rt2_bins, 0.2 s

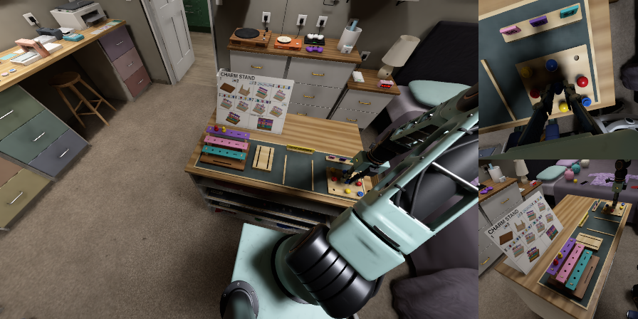R 443 -270 50, 0 0 -100, 0 -100 0, 23. Base. Camera -11 151 730, 54 13 -83, 23 -97 0

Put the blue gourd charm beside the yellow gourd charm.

0 129 132 146 128 128 128 255 128 128 128
